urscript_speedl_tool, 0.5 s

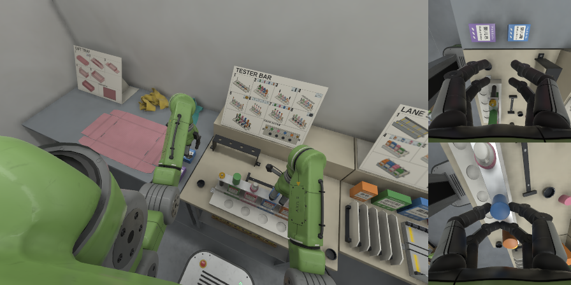R 252 676 260, -1 100 1, 63 0 78, 26, tips 18 -20 146, 18 22 146, -18 6 141, -18 -5 141. L -106 651 455, 0 100 0, 44 0 90, 37, tips 19 27 146, 18 -26 146, -18 -26 146, -18 26 147. Base. Camera 846, 0 80 61, 100 0 0

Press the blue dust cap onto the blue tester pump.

speedl(in_tool([0.000, 0.003, -0.038, 0.00, 0.00, -0.02]), a=5) # right
rq_move(177) # right
set_thumb([0.000, -0.024, 0.004]) # right
set_index([0.000, 0.028, 0.004]) # right
set_middle([0.000, 0.033, 0.010]) # right
set_ring([0.000, -0.033, 0.010]) # right
speedl(in_tool([0.000, 0.000, 0.000, 0.00, 0.00, 0.00]), a=5) # left
rq_move(181) # left
set_thumb([0.000, 0.000, 0.000]) # left
set_index([0.000, 0.000, 0.000]) # left
set_middle([0.000, 0.000, 0.000]) # left
set_ring([0.000, 0.000, 0.000]) # left
set_base([0.000, 0.000, 0.000])
